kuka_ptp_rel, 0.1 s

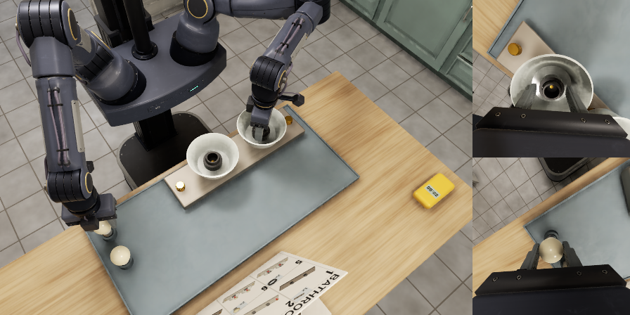R joints -7 34 -41 90 5 54 -3, 470 -400 83, 0 0 -100, 44 90 0, 45. L joints 28 67 77 96 -77 94 -78, 477 104 94, 0 0 -100, 62 -78 0, 60. Torso joints 530. Base. Camera 948 -348 1006, -41 31 -86, 59 80 1

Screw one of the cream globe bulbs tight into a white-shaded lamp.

R: PTP_REL {A1 -1.25, A2 -1.34, A3 0.11, A4 -0.23, A5 -1.21, A6 1.65, A7 -0.97}
R: GRIP(40.4)
L: PTP_REL {A1 -0.01, A2 -1.13, A3 0.76, A4 -0.46, A5 0.61, A6 0.78, A7 -0.75}
SET_torso({t1 1.0})
